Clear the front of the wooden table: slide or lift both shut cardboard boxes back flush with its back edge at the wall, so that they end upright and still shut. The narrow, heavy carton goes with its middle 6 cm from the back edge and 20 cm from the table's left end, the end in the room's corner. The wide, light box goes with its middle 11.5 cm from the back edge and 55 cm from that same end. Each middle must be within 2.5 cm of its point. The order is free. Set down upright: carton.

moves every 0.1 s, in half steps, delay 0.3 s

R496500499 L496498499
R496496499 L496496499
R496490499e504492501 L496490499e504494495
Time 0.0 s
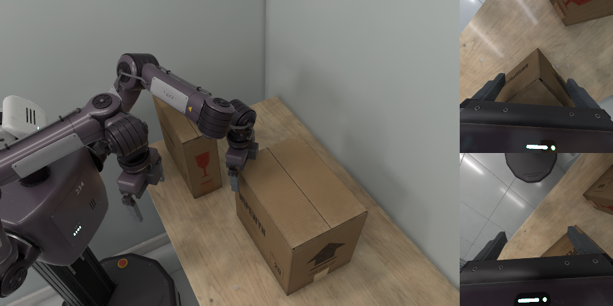C549 R440692385500600500532500595110e367640360 L495716422500600500532500595110e429653460

R496482499e506484496 L496482499e503484497
R496476499e508476497 L496474499e504476495
R496468499e507470498 L496468499e504470495
R496460499e504462501 L496460499e504464495
R496452499e500460511 L498452499e502460490
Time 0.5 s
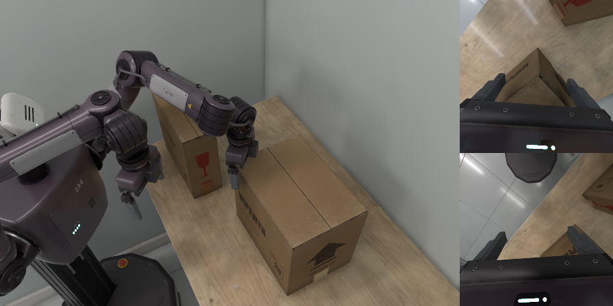C549 R440689386500600500532500595110e367637360 L495713422500600500532500595110e429649460

R496446499e502462518 L496446499e499458485
R496450499e505460510 L496448500e502458490
R496454499e506458502 L496454499e503460493
R499454497e507458498 L496456499e503460493
R499456497e506458500 L496456499e502460494
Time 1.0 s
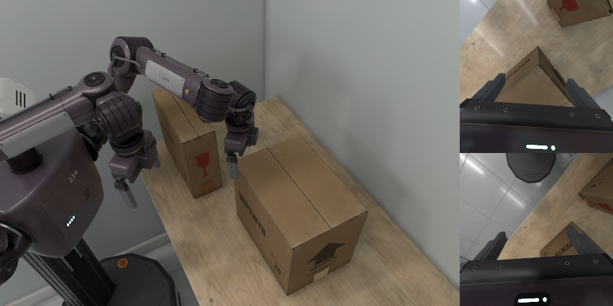C549 R440676386500600500532500595110e366625362 L495700422500600500532500595110e429637459

R496454499e505458498 L496452499e503458493
R496452499e505458498 L496452499e503458493
R496452499e504458500 L496454499e503460493
R496454499e504458500 L496456499e503460493
R496454499e504458500 L496454499e503460493
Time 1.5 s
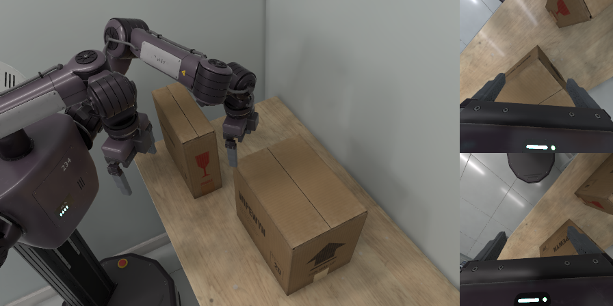C549 R440663386501600501532499595110e366613362 L495687422500600500532500595110e429625459

R496454499e505458498 L496454499e502460494
R496454499e505458498 L496454499e502460494
R496454499e504458500 L496454499e502460494
R496454499e506458500 L496454499e502460494
R496456499e506458500 L496456499e504460495
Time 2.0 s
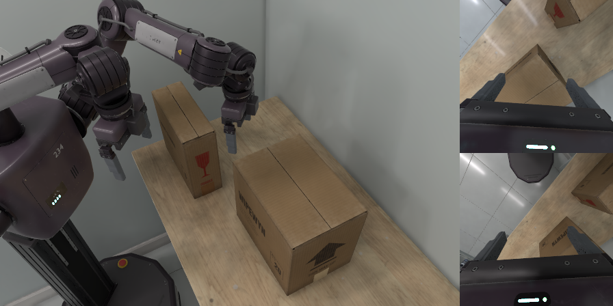C549 R440651386501600500532499595110e366600362 L495675422500600500532500595110e429612459

R496454499e504458500 L496454499e503460493
R497454497e504458500 L496454499e503460493
R497454497e504458500 L494454498e502460494
R494454498e506458500 L494456498e504460495
R494454498e506458500 L496454499e502460494
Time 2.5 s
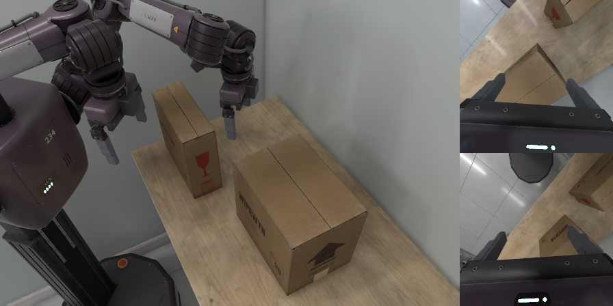C549 R440638386500600500532500595110e366588362 L496662422500600500532500595110e429600459

R496452499e504458500 L496452500e503458493
R496454499e506458500 L496454500e503460493
R496458499e506460502 L496458499e504460495
R496462499e505458493 L496462499e505462498
R496468499e510460480 L496468499e507466503
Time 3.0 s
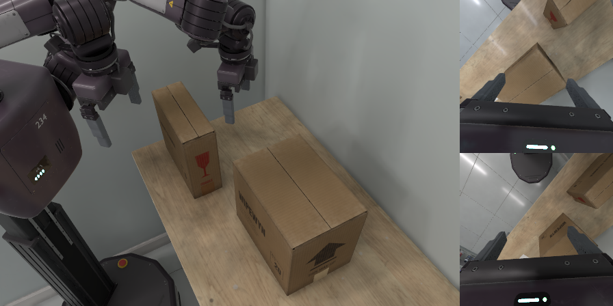C549 R440626386501600500532499595110e366575362 L495650422500600500532500595110e429587459

R494478498e510472485 L496478499e506476500
R497486497e508486497 L496486499e504488495
Re504498506 L494492498
hold
R494498500
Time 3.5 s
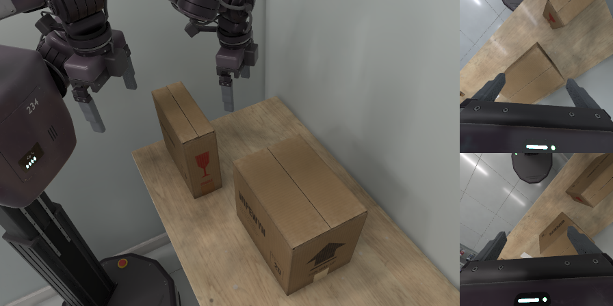C549 R440618385500600500532500595110e367566359 L495643422500600500532500595110e430579461

hold
R494498498
L498500495
L502508484498502499500
L505520470494502498500e510508497
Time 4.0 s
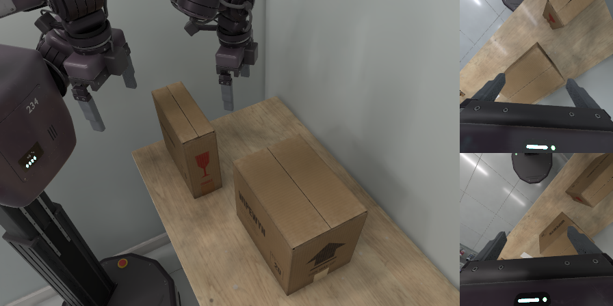C549 R440618386500600500532500595110e367566360 L495642422500600500532500595110e429579461

L512534451491504496500e518516503
L516548435487506495500
L515562422483506494500
L514574413481506493500
L505582412479508492500e556564515
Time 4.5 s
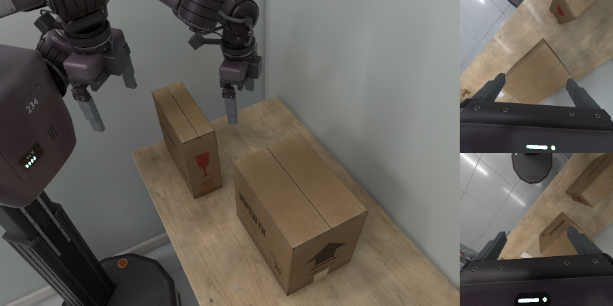C549 R440618386500600500532500595110e367566360 L499650411502600493535506593110e434582461

L498586416477508493500e559576520
L489590423477504493500e550576519
L481592431479504494500e539568515
L472594438479504494500e533564515
L465598446481502495500e529562515
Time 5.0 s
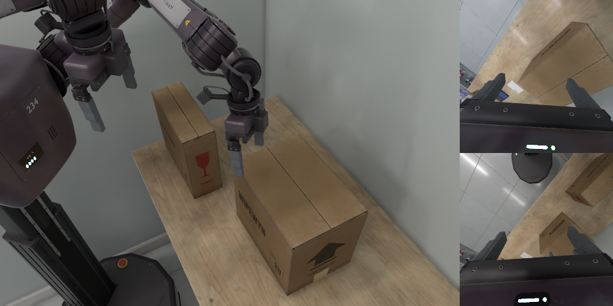C549 R440618385500600500532500595110e367566360 L500673389506597475541520589110e448599466

L456602458482498495500e523560517
L450602468482498495500
L444600483485496494500
L442598495487494495500e511556521
L437596508491492496500e509558523
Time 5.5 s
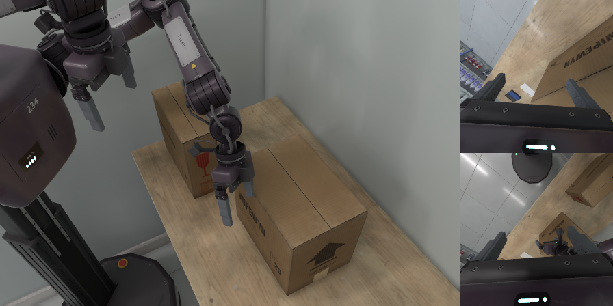C549 R440618385500600500532500595110e367566360 L491701376510591459543533584110e455616471

L434592522494488498500e506570530
L432588532496486499500e499582542
L432584543499484497500e491578541
L433578554501484498500e490556539
L432572562503482497500e482560542
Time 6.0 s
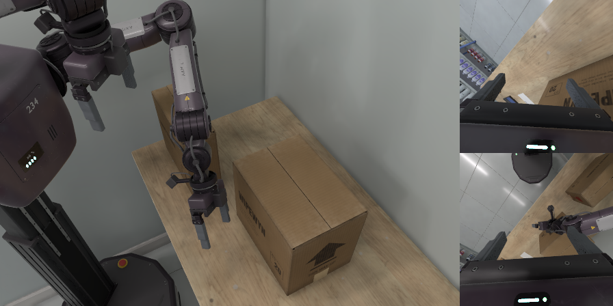C549 R440618385500600500532500595110e367566360 L474727380516587454536539585110e456634479

L435568570505480498500
L437562577508478497500e473552548
L438556584510476497500e467548547
L441552589510476497500e458546555
L445548595512474496500e456538554
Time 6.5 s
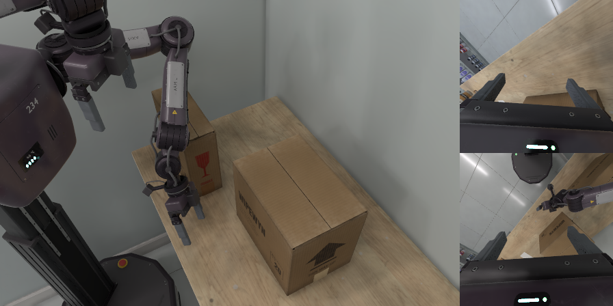C549 R440618386500600500532500595110e367566360 L457747398527588461520535592110e451650492

L448544598515474495500e450534554
L451538601517472496500e451524550
L451534606517470494500e452516548
L454530609520470493500e458508542
L459524615520468493500e461502536
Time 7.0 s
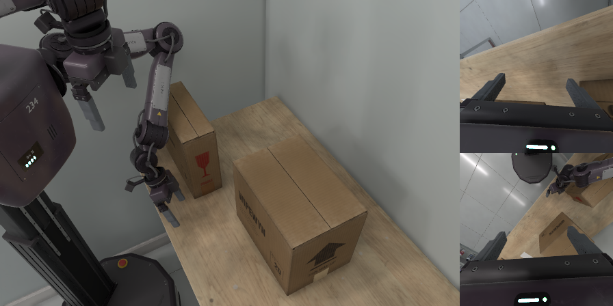C549 R440618386500600500532500595110e367566360 L442760425537591480497522597110e438660507

L466518613520468493500e463502531
L469514610523468491500e470506523
L476506596521472491500e483508511
L485502580518476492500
L491500558514482492500
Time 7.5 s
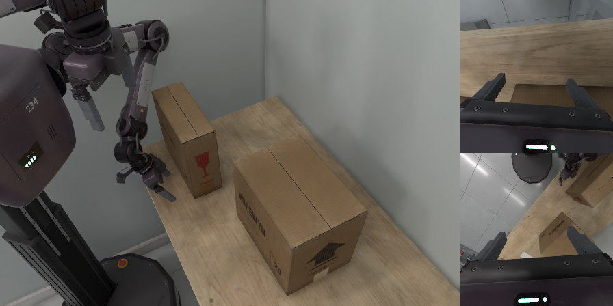C549 R440618386500600500532500595110e367566360 L432767456544589510469504595110e427661516

L494498538510488495500
L497496518505494498500
hold
L496498499
hold
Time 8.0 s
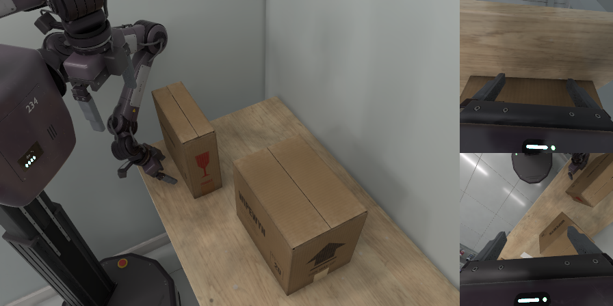C549 R440618385500600500532500595110e367566360 L430767470545585527455496589110e427662516

hold
L501498498501500498500
L508496501500500496500
L520496503497500492500e496498505
L531496508497500492500e482496514
L535496515504502491500e485496516
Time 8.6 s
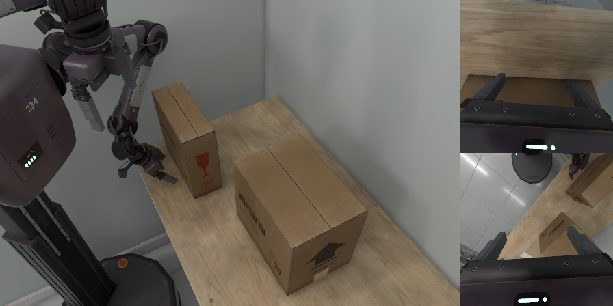C549 R440618386500600500532500595110e367566360 L431767471546585527455496589110e428662515

L541496522508504490500e492500505
L561498530512504485500e489504507
L580500537515504484500e486504508
L591502543517504483500e486504510
L596502545515504482500
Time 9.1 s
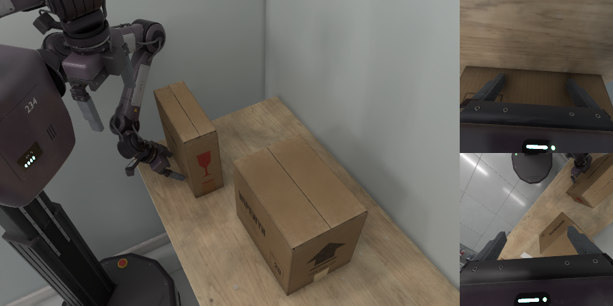C549 R439618385500600500532500595110e367567360 L438766473552581527457498590110e426661517

L596500545513504483500
L594496540509504486500
L593496537507504488500
L591496537506502489500
L593496537
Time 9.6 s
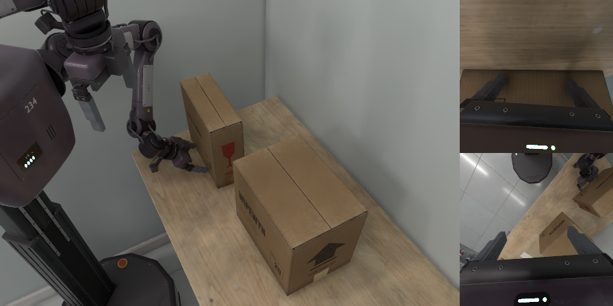C549 R440618386500600500532500595110e368567360 L463767484564569534461491592110e423661519

L595498538502500494500
L597498539503500493500
L595496536503498493500e518504487
L594494535502496494500e521506484
L594494535500496494500e520510482
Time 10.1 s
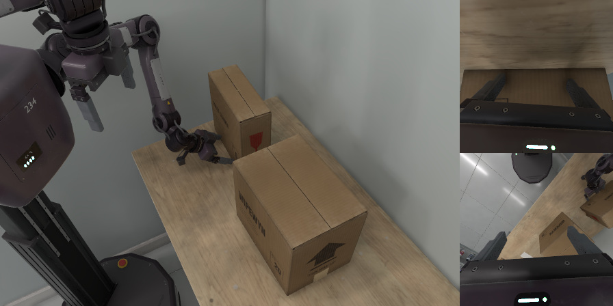C549 R440618385500600500532500595110e368567360 L486768494569563535463490592110e423660520

L594494535501496492500
L594496535503496493500
L593496537502494494500
L592494539502494494500
L585494536502494494500
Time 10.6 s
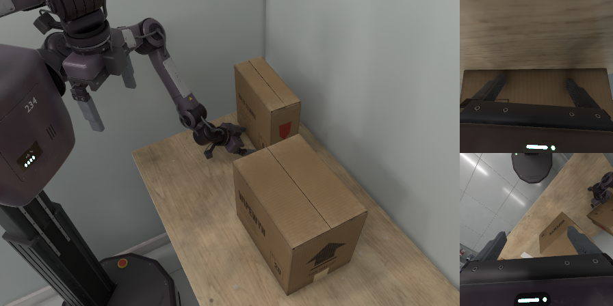C549 R440618385500600500532500595110e368566360 L509768502572559538460490591110e428664514

L572494531502496494500
L549494523
L530492516
L518492509
hold
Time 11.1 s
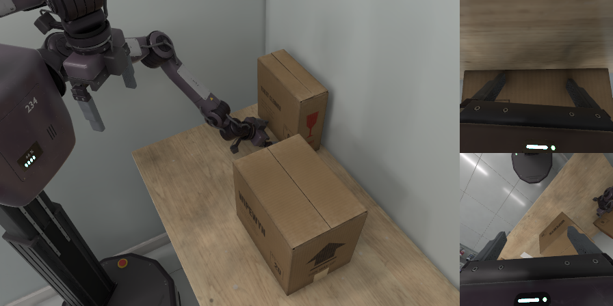C549 R440618385500600500532500595110e368566360 L530768511572555541456490589110e433669507

L515494510
hold
hold
hold
L506490502
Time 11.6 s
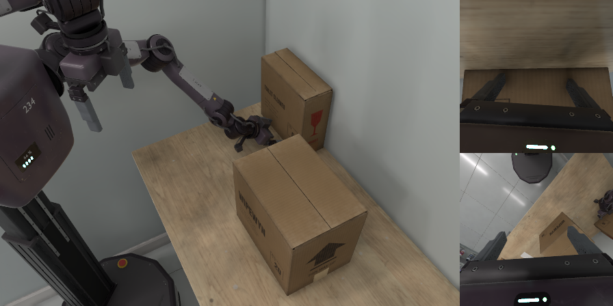C549 R439618385500600500532500595110e368566360 L531768511572556542456490589110e434670506

L495488490e502490505
L475490469500500500500e500484511
L455488451499502502500
L436484437499502502500
L423484426499502504500
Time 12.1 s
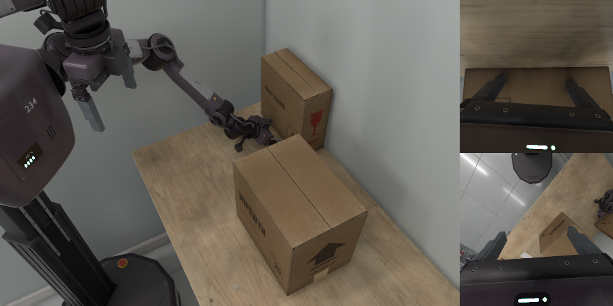C549 R440618386500600500532500595110e367567361 L530767510572555542456490589110e434668508

L417486419498500506500
L417490419498500506500e496496505
L422494417497502503500e501500498
L425494416497502503500e502508494
L421496415498500506500e504516489
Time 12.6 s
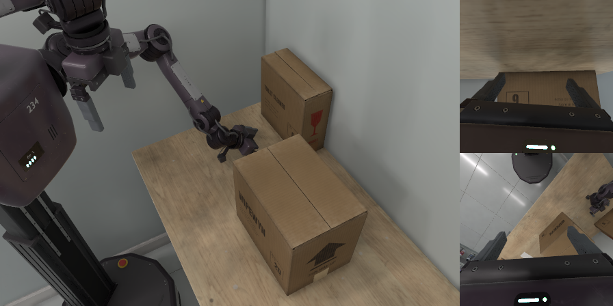C549 R439618385500600500532500595110e367566360 L511764491570559540457490590110e430664513

L422496413497500503500
L424498407495500502500
L427502404497500503500
L437502401495500502500
L445502398492500503500
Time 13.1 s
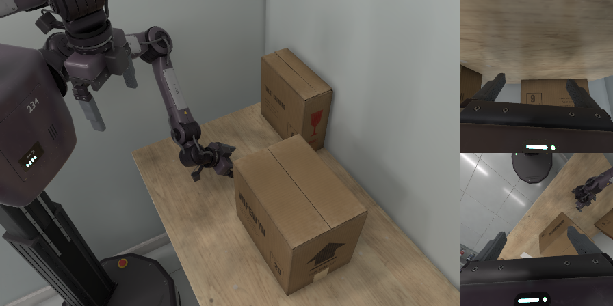C549 R440618386500600500532500595110e367566360 L491763467568563537458492591110e431669510

L457502394493498502500
L467504389491498501500
L483502387489500500500
L498498386489500500500
L517494387490498498500
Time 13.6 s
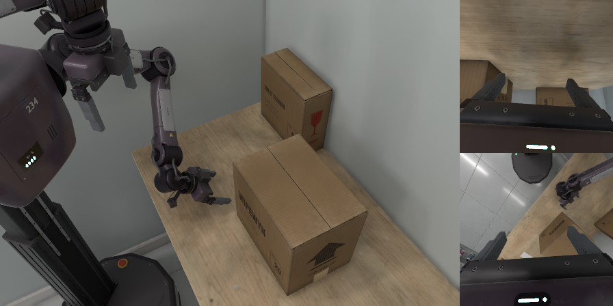C549 R440618386500600500532500595110e367566360 L476764439566567534458496591110e433682496

L531492390490498498500
L547486394488500498500
L555484399488500498500
L563480406491500496500
L567480414493500497500
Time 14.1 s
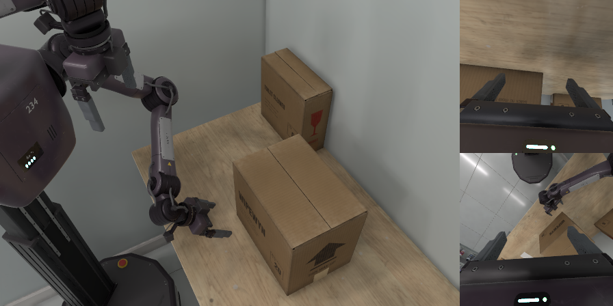C549 R440618385500600500532500595110e367566360 L480763408566570528456505590110e434692474

L564478428493500497500
L554480441494500498500
L541484460494500498500e510486452
L525490473
L513494488
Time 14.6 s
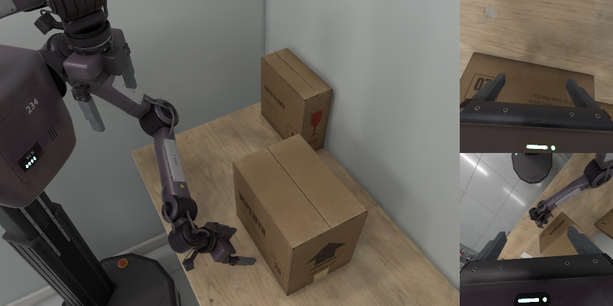C549 R440618385500600500532500595110e367566360 L498759385567570523456513589110e436693454

hold
hold
hold
hold
hold
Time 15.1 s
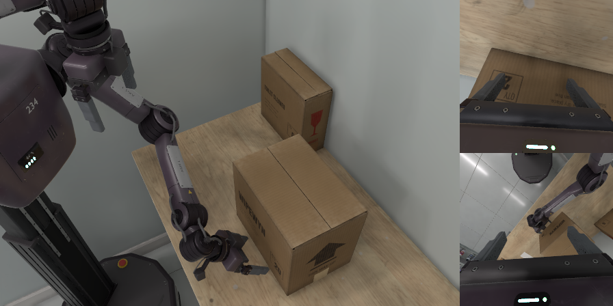C549 R440618385500600500532500595110e367566360 L503757380568570522456515588110e437691450

L497496501
L496496500
hold
hold
hold
L507498503
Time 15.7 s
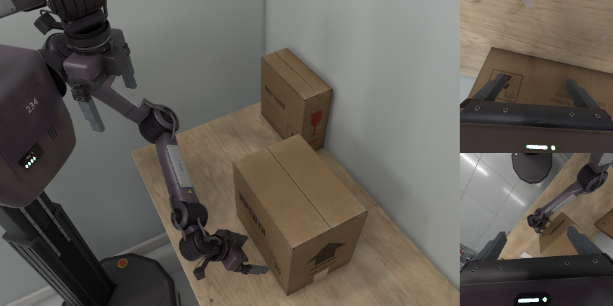C549 R440618385500600500532500595110e367566360 L503757380568570522456515588110e437691450

L519500507499502502500
L529500513499500502500
L538500523500494500500
L547498533501488498500
L555500547501484496500
L554498555501486496500
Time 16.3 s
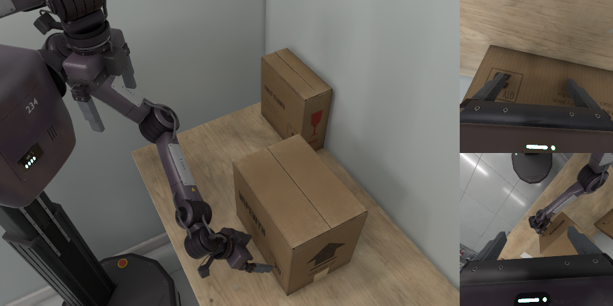C549 R440618385500600500532500595110e367566360 L508757382567571522455515588110e437691450

L552498565503488497500
L548498570503494497500
L543498572501498496500
L540496575502502494500
L537498576502506494500e513488550
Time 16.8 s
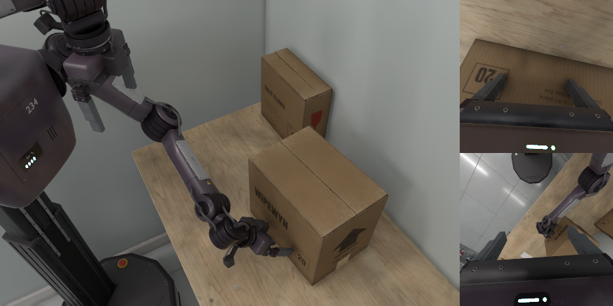C549 R440618385500600500532500595110e367566360 L523757397566569531445514583110e440689452

L536498576501512496500
L534498575503514497500
L532498568503512497500
L530498556501508496500
L524498539
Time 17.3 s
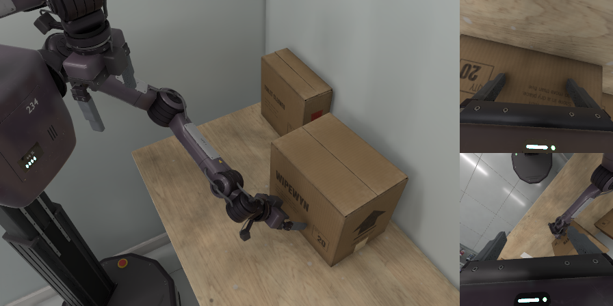C549 R440618385500600500532500595110e367566360 L534757417570566528451515586110e442686468

L514498520501502498500
L505496508
L501496503
hold
hold
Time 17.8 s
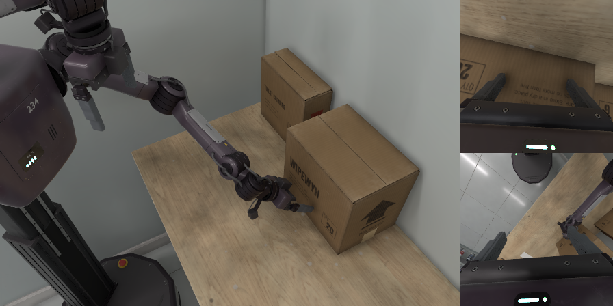C549 R440618386500600500532500595110e367566360 L541758429573564525456515589110e442684473

L489498494
L477496483
L453494465
L433490451500500500500
L424488448e496506499
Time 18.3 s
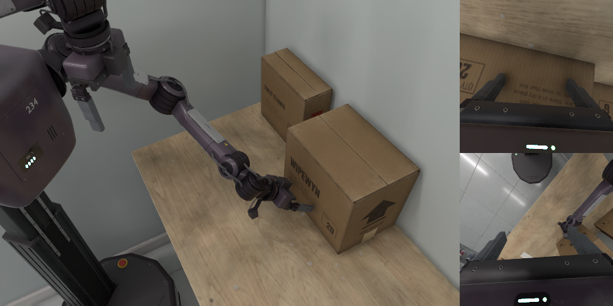C549 R440618386500600500532500595110e367566360 L540757428573564525456515589110e442685474

L429488450
L449490466
L467494479
L484496492
hold
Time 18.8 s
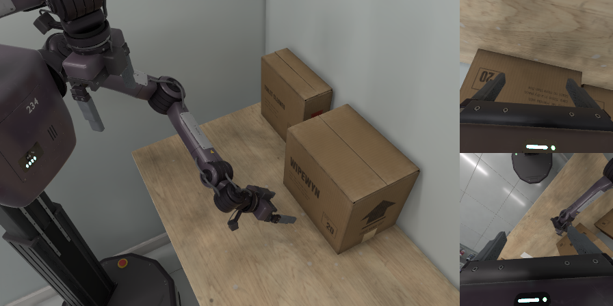C549 R440618385500600500532500595110e367566360 L523755416573564525456515589110e440686475

hold
hold
hold
hold
hold
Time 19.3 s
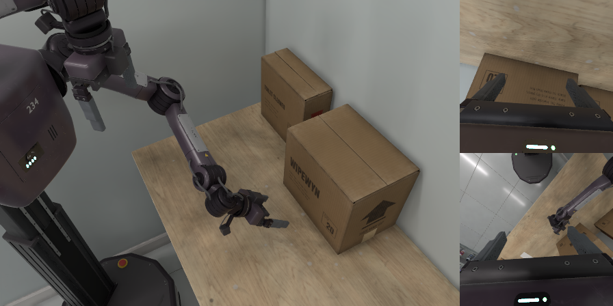C549 R440618386500600500532500595110e367566360 L520755414573564525456515589110e440687475

L499498497
hold
hold
hold
hold
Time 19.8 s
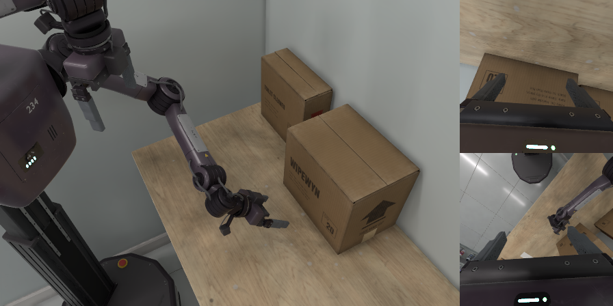C549 R440618386500600500532500595110e367566360 L520755414573564525456515589110e440687474

hold
L496498499
hold
hold
hold
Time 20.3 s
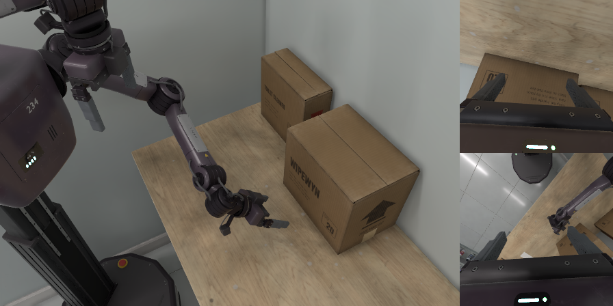C549 R440618386500600500532500595110e367566360 L520755414573564525456515589110e440687474

hold
hold
hold
hold
hold
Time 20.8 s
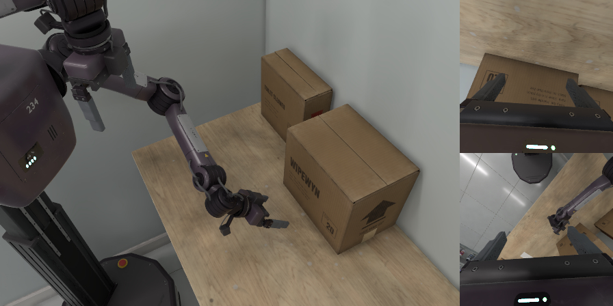C549 R440618386500600500532500595110e367566360 L520755414573564525456515589110e440687474

done
